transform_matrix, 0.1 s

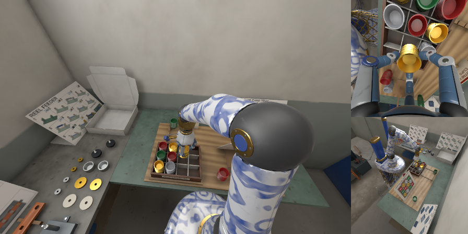R 395 140 988, -1 0 -100, 97 -24 -1, 45, tips 0 -31 146, 27 15 146, -26 15 145. Base. Camera 23 158 1567, 73 6 -68, 8 -100 0
matrix: 0.243 0.970 -0.010 0.395 0.970 -0.243 -0.002 0.140 -0.004 -0.009 -1.000 0.988; gripper: 0.045; thumb: 0.000 -0.031 0.146; index: 0.027 0.015 0.146; middle: -0.026 0.015 0.145
base: 0.000 0.000 0.000

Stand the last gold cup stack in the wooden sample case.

matrix: 0.243 0.970 -0.002 0.395 0.970 -0.242 0.008 0.143 0.008 -0.004 -1.000 0.964; gripper: 0.030; thumb: 0.000 -0.016 0.140; index: 0.007 0.003 0.138; middle: -0.007 0.004 0.137
